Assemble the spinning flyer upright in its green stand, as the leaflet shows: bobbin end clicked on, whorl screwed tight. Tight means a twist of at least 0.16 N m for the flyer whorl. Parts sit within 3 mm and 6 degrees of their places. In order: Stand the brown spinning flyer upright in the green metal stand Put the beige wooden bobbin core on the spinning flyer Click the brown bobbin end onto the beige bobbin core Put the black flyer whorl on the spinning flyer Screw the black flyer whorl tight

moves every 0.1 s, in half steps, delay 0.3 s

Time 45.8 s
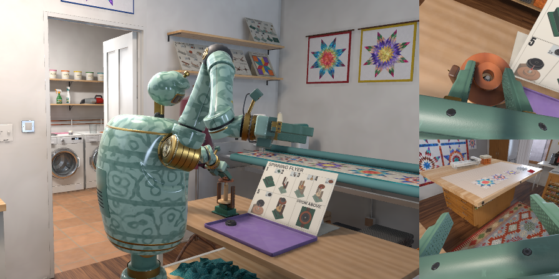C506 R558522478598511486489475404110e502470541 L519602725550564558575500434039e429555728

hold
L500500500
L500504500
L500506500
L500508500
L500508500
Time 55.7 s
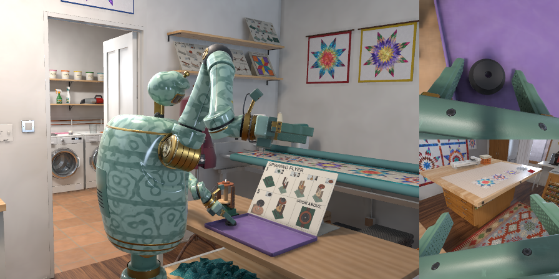C506 R558522478598511486489475404110e502470541 L524644679571568518525500403069e443575720

hold
L498498501500498500460
L500500500500498500460
L499500498500500500460
L499500498500500500490
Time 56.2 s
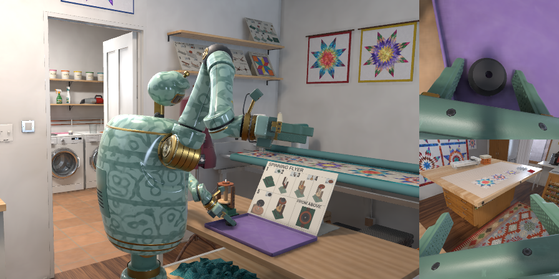C506 R558522478598511486489475404110e502470541 L524645679571568518525500403069e444576719

L500500500500500500490
L500500500500500500490
hold
hold
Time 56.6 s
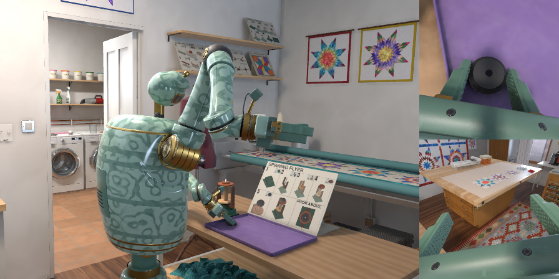C506 R558522478598511486489475404110e502470541 L524645679571568519525500403051e444576719

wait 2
L500490500
L500474500
L499448503500496500500
L497424508502488499500
L497406520502478499500
L495396534502470499500
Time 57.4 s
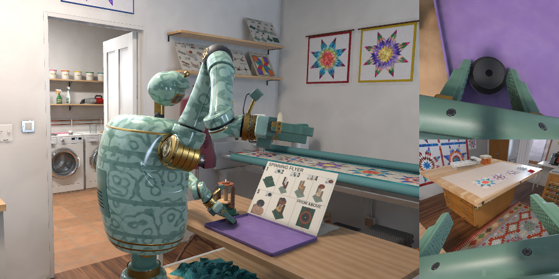C506 R558522478598511486489475404110e502470541 L524643679571568519525500403051e444575720

L495396550502468499500e500458513
L496400561502466499500
L498406573502464499500
L501414579500464500500
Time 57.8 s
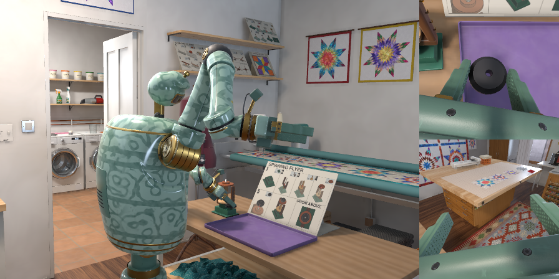C506 R558522478598511486489475404110e502470541 L523622684568567530541501409051e443569723

L503426584498464501500
L508438584498466501500
L508462568498474501500
L507486544498484501500
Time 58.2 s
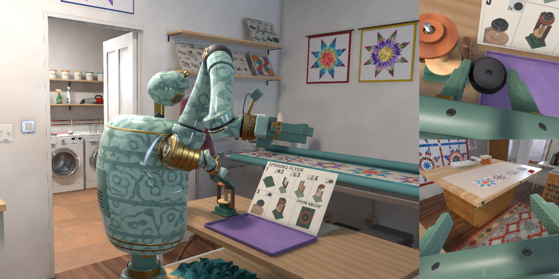C506 R558522478598511486489475404110e502470541 L523604699558567546562500421051e441560726

L503498523
hold
hold
hold
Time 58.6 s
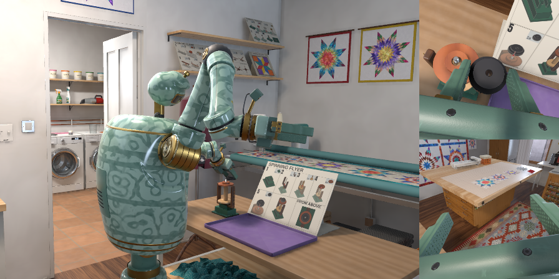C506 R558522478598511486489475404110e502470541 L524597712550568554574500432051e440555727

hold
hold
L501500497
hold
L499498498
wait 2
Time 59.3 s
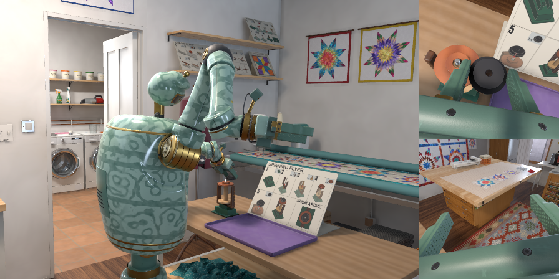C506 R558522478598511486489475404110e502470541 L524597712550568554574500432051e440555727

L495500507
L491500518
L484498533
L478498543
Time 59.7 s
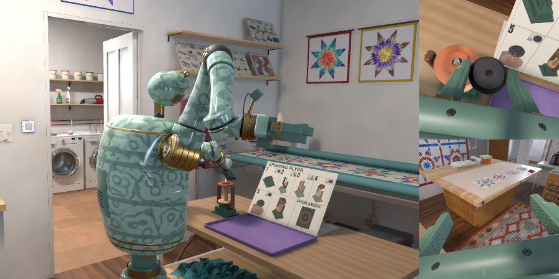C506 R558522478598511486489475404110e502470541 L524597712550568554574500432051e440555727

L475502547
L478504543
L485506528
L495508512
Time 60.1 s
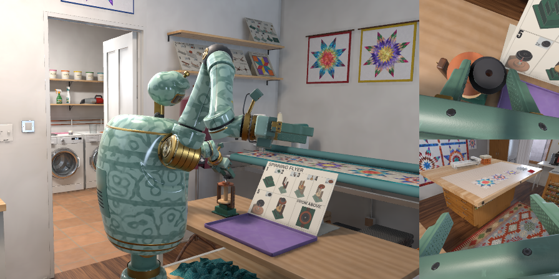C506 R558522478598511486489475404110e502470541 L522597718550568554574500432051e434554728

hold
L499502498
hold
hold
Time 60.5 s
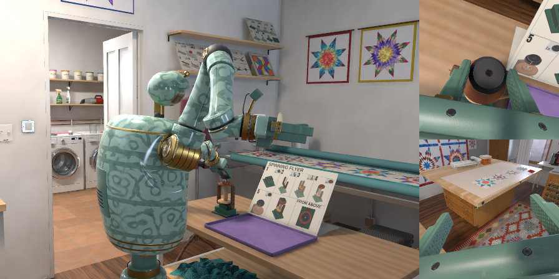C506 R558522478598511486489475404110e502470541 L518599724550568554574500432051e428554729

L500500500
L500504500
L500508500
L500510500
L500510500
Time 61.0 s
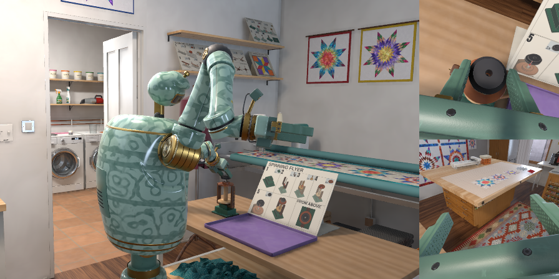C506 R558522478598511486489475404110e502470541 L518599724550568554574500432051e428554729

L500510500
L500510500
L500508500
L500498500
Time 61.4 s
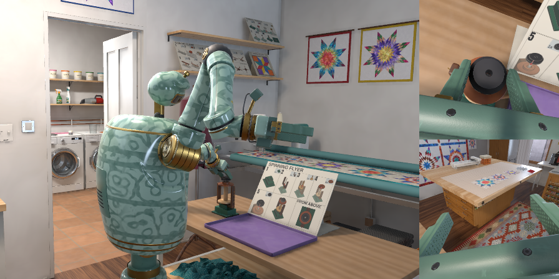C506 R558522478598511486489475404110e502470541 L519601724550568554574500432051e428555729

L500498500
hold
hold
hold
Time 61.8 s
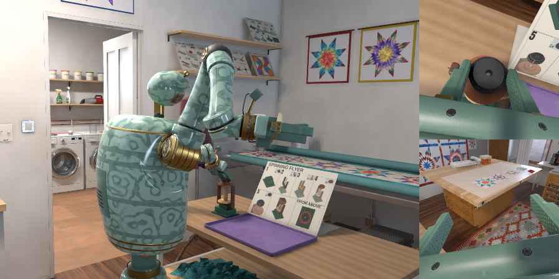C506 R558522478598511486489475404110e502470541 L518602724549568554574501432051e428555729

hold
L499500498500500500527
hold
hold
hold
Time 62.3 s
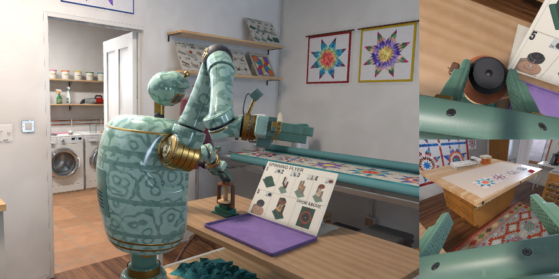C506 R558522478598511486489475404110e502470541 L519602724549568554574500432051e428555729

L500498500497496499500
L500496500490490494500
L500492500477478491500
L497490499459460486500
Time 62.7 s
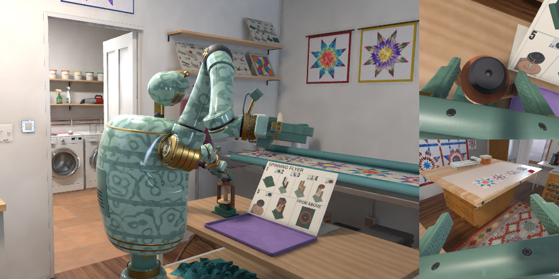C506 R558522478598511486489475404110e502470541 L518602724549568554574501432078e428555729

L499486498445442481500
L497486499438428481500
L499488498437420483500
L499494498439416487500
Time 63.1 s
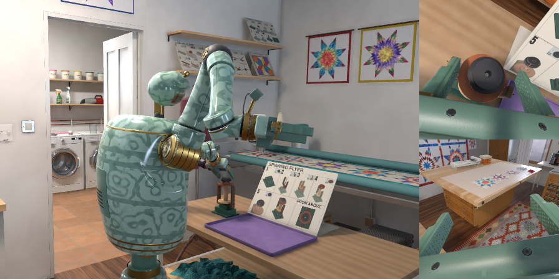C506 R558522478598511486489475404110e502470541 L518601724545574550583485446078e429554729

L499498498443412489500
L499504498447410494500
L498510496452408498500e529484496
L496516497455406505500
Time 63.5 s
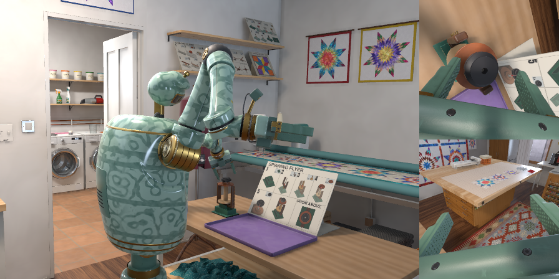C506 R558522478598511486489475404110e502470541 L518599724533586538593464501078e433552728

L499518498459402508500
L499522498464402512500
L499524498469400514500
L499516498481398510500
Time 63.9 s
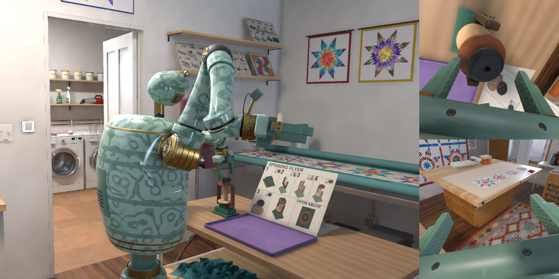C506 R558522478598511486489475404110e502470541 L518601723515597517561477576078e438550728

L499506498491398505500
L498500501496396502500
L498500501498394501500
L500500500500394500500
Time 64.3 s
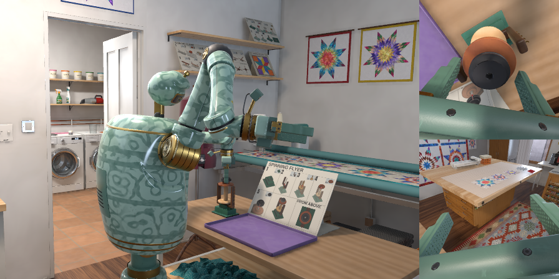C506 R558522478598511486489475404110e502470541 L518606723500600501496499600078e445549726

L500498500500396500500
L500498500500394500500
L499500498500394500500
L499500498500394500500
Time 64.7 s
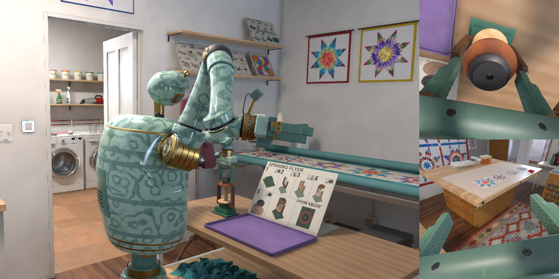C506 R558522478598511486489475404110e502470541 L518606723499600499428500569078e446546726

L500498500500396500500
L500498500499400498500
L500498500500410500500
L500498500500432500500
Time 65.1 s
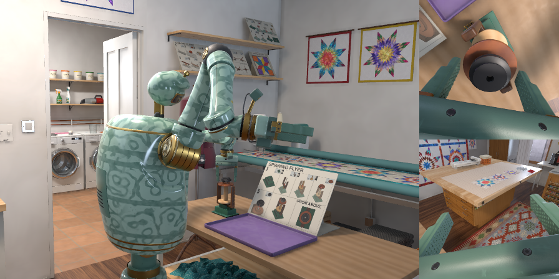C506 R558522478598511486489475404110e502470541 L518606723500600500400500500078e446543726

L499500498500458500500
L499500498500480500500
hold
hold
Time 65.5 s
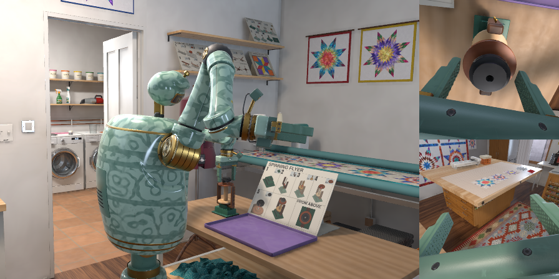C506 R558522478598511486489475404110e502470541 L518606723500600500420500440078e446541726

L498500501500500500484
L496500502500500500471
hold
L498500501500510500494
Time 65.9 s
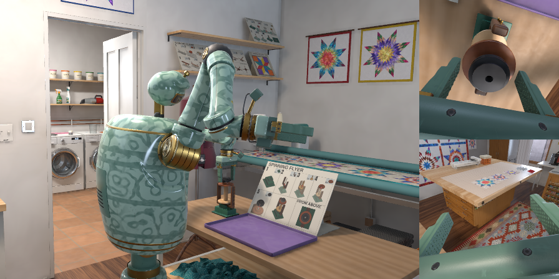C506 R558522478598511486489475404110e502470541 L518606723500600500425500433078e446540726

L499500498500550500500e500498500
L499500498502594499500
L500500500502618499500
L498500501500624500500
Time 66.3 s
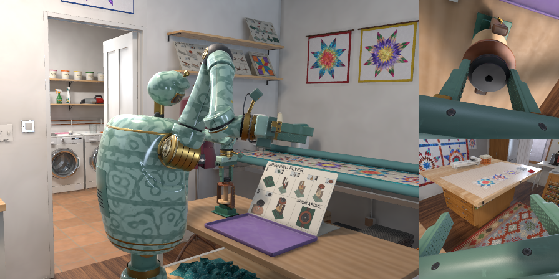C506 R558522478598511486489475404110e502470541 L518606723500600500424500435052e446540726

L498500501500622500500
L498500501500622500500
L500500500500622500500
L500500500502624499500
